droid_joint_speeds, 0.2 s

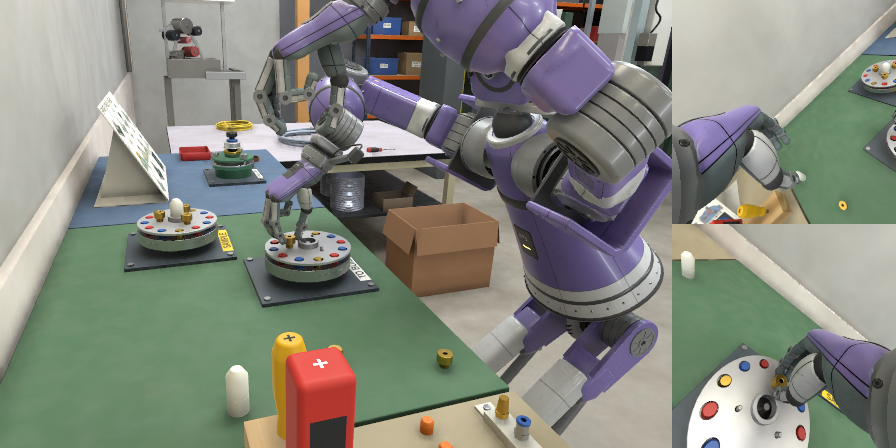R joints 150 38 -111 120 -111 68 -98, 518 -71 91, 0 0 -100, 99 10 0, 16, tips 14 31 125, 24 63 126, 7 61 126, -10 40 66. L joints 154 45 -77 85 91 -94 30, 555 202 343, 0 0 -100, -98 19 0, 44, tips 15 -17 124, 24 -77 126, 6 -76 125, -10 -40 66. Torso joints 331. Base. Camera 702 799 436, -28 -90 -34, -96 29 2

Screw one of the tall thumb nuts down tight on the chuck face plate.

[0.05, -0.68, -0.03, -0.31, 0.36, 1.14, 1.92, 1.00, 0.005, 0.039, -0.007, 0.000, -0.023, -0.004, -0.005, -0.019, -0.004, 0.000, 0.000, -0.016, -0.01, 0.00, 0.00, 0.01, 0.00, 0.01, 0.01, 0.54, 0.000, 0.000, 0.000, 0.000, 0.000, 0.000, 0.000, 0.000, 0.000, 0.000, 0.000, 0.000, 0.004, 0.000, 0.000, 0.00]
